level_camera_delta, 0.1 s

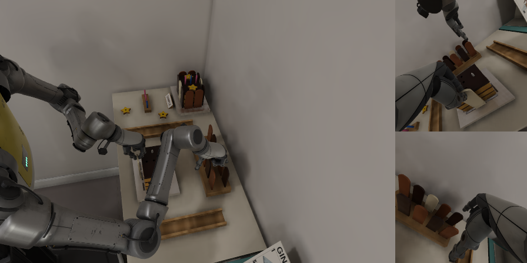R 128 911 628, 0 100 0, 97 0 24, 74, tips 9 -10 133, 17 112 134, 7 48 86, -11 43 73. L -172 941 664, 4 100 1, -97 5 -25, 0, tips 17 -43 132, 18 -59 134, 7 -48 68, -11 -47 60. Base. Camera 1105, 6 75 65, 100 -8 0

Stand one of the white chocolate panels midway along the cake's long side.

R500500500500500500499t499500501i501501500m500499495r500500499 L501500500t502473487i506528485m500500501r500500500 B500500500
